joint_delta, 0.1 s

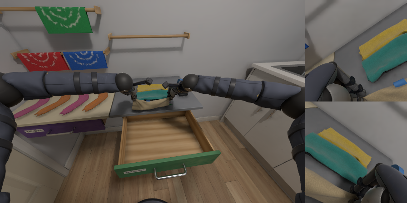R joints 101 38 -103 97 61 -53 65, 645 -110 871, 12 11 -99, 98 15 14, 0, tips 15 39 125, 24 49 125, 6 47 125, -10 41 60, -21 40 54. L joints 109 32 -108 104 57 -72 93, 615 109 892, 16 -4 -99, -97 -20 -14, 0, tips 14 -43 125, 25 -50 126, 5 -48 126, -10 -43 56, -22 -42 51. Torso joints 534. Base. Head 0 39. Camera 136 0 1257, 78 0 -63, 0 -100 0

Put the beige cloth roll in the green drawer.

R506509503520495491509500t500506499i499496498m500499499r500500499l500500500 L507503502519497486509500t502483493i496510496m500507496r500500500l500500500 B500500500 E500500
